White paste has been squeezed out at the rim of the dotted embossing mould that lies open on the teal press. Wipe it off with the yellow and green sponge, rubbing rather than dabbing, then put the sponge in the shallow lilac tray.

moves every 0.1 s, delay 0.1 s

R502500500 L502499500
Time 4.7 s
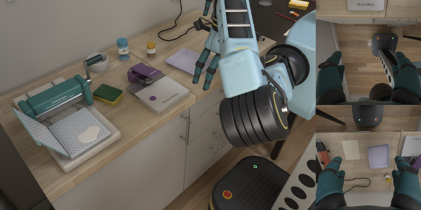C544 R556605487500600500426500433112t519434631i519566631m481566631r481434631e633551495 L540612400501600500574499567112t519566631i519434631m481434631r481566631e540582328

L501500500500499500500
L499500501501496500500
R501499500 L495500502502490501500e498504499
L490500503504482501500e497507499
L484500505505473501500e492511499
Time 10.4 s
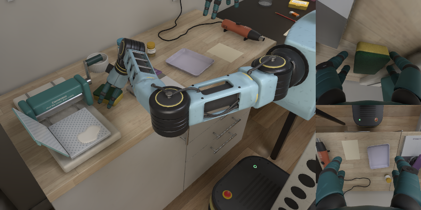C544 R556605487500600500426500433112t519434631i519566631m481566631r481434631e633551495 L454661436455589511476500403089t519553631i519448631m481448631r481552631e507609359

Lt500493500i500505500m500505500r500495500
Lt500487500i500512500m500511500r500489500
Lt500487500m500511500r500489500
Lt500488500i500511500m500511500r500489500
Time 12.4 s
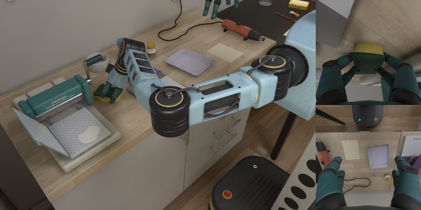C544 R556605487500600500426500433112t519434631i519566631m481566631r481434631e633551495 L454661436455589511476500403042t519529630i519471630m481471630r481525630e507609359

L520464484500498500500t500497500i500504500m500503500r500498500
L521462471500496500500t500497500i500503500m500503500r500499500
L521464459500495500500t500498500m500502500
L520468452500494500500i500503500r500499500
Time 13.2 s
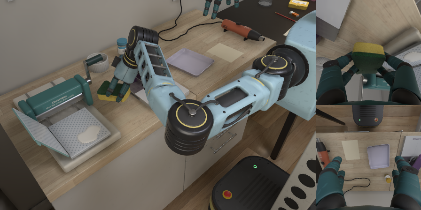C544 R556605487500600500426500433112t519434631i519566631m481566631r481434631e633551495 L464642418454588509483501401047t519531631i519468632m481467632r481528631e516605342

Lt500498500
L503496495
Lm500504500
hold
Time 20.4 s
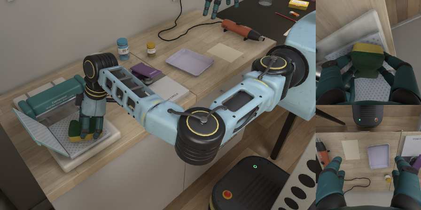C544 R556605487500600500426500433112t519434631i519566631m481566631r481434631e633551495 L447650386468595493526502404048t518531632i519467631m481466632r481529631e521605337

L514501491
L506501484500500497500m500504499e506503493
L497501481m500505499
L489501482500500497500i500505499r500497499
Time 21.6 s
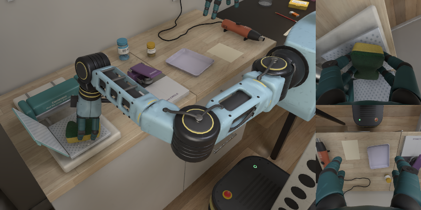C544 R556605487500600500426500433112t519434631i519566631m481566631r481434631e633551495 L445650385473596493526500404047t518531631i519468631m481466631r481530631e518606340

L521500499i500505499m500505500
L516500489500500499500i500505499r500495499
L509501482
L500501480
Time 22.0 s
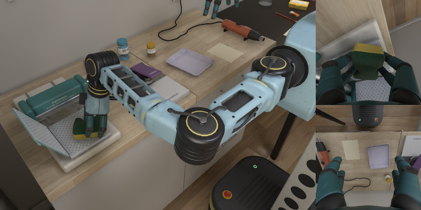C544 R556605487500600500426500433112t519434631i519566631m481566631r481434631e633551495 L450650385472596493526501403047t518531631i519467631m481465631r481529631e522606337

L490501481r500497500
L483501488i500504500m500506500r500498500
L479501497m500505500
L481501508
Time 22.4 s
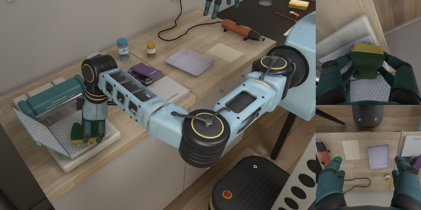C544 R557605487500600500426500433112t519434631i519566631m481566631r481434631e633551495 L447650380473596493526501403048t518531631i519467631m481465631r481528631e521606337

L486501517t500497500
L496501521
L506501523m500505500r500496500
L515500517t500496499i500505499m500506499
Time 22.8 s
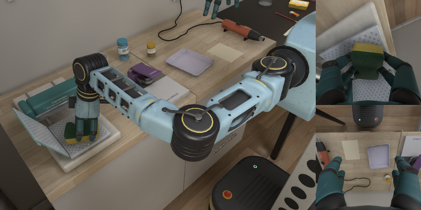C544 R556605487500600500426500433112t519434631i519566631m481566631r481434631e633551495 L443650383474596493526500404048t518531632i519467631m481466631r481530631e518606341

L521500509
L523500498
L520500488m500505500
L512500480m500505500
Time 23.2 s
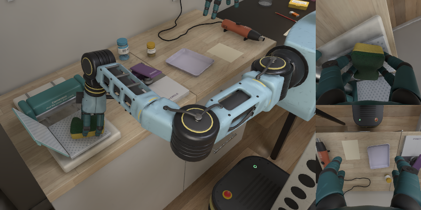C544 R556605487500600500426500433112t519434631i519566631m481566631r481434631e633551495 L448650387473596493526500403047t518531631i519467631m481466631r481530631e519606340

L502500477i500504500m500505500
L492501480t500497500
L483501487
L479501498
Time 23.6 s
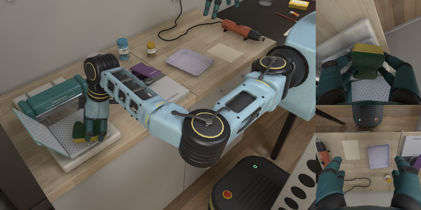C544 R557605487500600500426500433112t519434631i519566631m481566631r481434631e633551495 L449650381473596493526501403048t518531631i519466631m481465631r481529631e522605336

L478501509i500506499
L485501517
L493501522
L499501519i500504500
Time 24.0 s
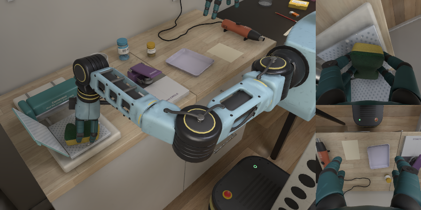C544 R556605487500600500426500433112t519434631i519566631m481566631r481434631e633551495 L443650382474596493526500404048t518531632i519467631m481466631r481529631e518606340

hold
Lr500496500
Lm500504500
L501500503t500497499r500497499
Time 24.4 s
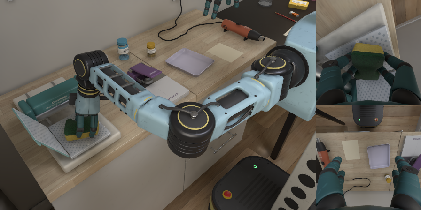C544 R556605487500600500426500433112t519434631i519566631m481566631r481434631e633551495 L442650386473596493527500404048t518531632i519467631m481466631r481530631e516606342

hold
hold
Lt500495499i500506499m500507499r500493499
Lt500492499i500510498m500511498r500489498
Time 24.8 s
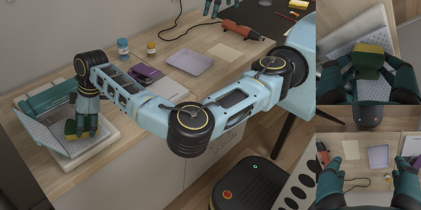C544 R556605487500600500426500433112t519434631i519566631m481566631r481434631e633551495 L442650387473596493526500404048t518532631i519467632m481466631r481531631e516606343

Lt500492499i500511498m500511498r500488498
Lt500494499i500508499m500508499r500491499
Lt500496499i500505499m500505499r500494499
Lt500497500i500503500m500504500r500496500
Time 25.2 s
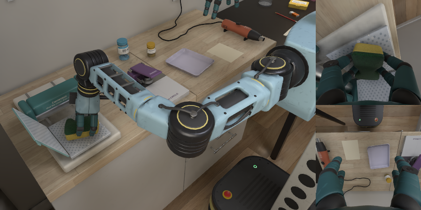C544 R556605487500600500426500433112t519434631i519566631m481566631r481434631e633551495 L442650387473596493526500404042t518529631i519471631m481469631r481527631e516606343

Lm500503500
Lt500498500i500503500m500503500r500497500
Li500503500m500503500
Lm500503500r500497500
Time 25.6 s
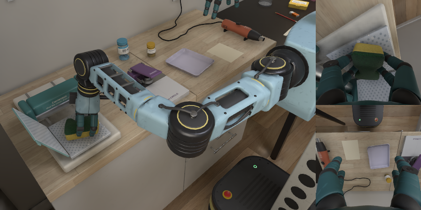C544 R556605487500600500426500433112t519434631i519566631m481566631r481434631e633551495 L442650387473596493526500404045t518530631i519469632m481468631r481529631e516606343

Li500502500m500502500
Li500503499
Li500503499
R502500501 L502495502500501500500i500503499r500497499
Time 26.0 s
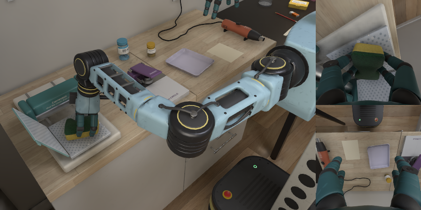C544 R556605487500600500426500433112t519434631i519566631m481566631r481434631e633551495 L442650387473596493526500404047t518531631i519468632m481467631r481530631e516606343

R505500503 L503485503t500497500
R509500507 L507475508500505500500
R514499512 L513467515500509500500r500496500
R520499516 L520466523500514500500t500495499i500507499m500507499r500494499
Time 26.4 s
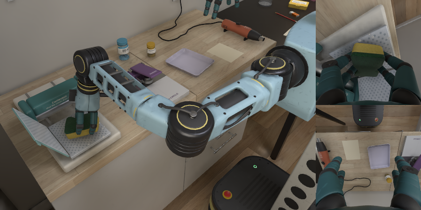C544 R557605488500600500426500433112t519434631i519566631m481566631r481434631e634551496 L443647388473596493525500403048t519531631i519467631m481466631r481530631e516606343

R525499521 L525469529500518500500i500508499m500508499r500493499
R528500524 L529474534500521500500
R530500527 L531478536500522500500i500506499m500506499r500495499
R531499527 L533481538500523499500i500505499r500496499
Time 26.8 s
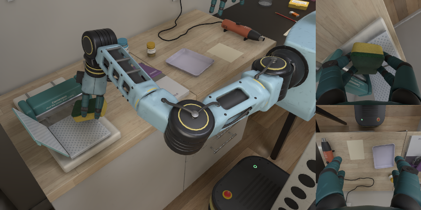C544 R565605495500600500426500433112t519434631i519566631m481566631r481434631e643551500 L451636397472596499505500400046t519530631i519468631m481467631r481528631e515605344

R531499527e527508520 L534483539500522499500t500497500i500504500m500504500r500497500
R529499525e525510520 L534485539500522499500r500498500
R525500523 L532486537500521500500i500504500
R520500518 L529487533501519500500m500504500
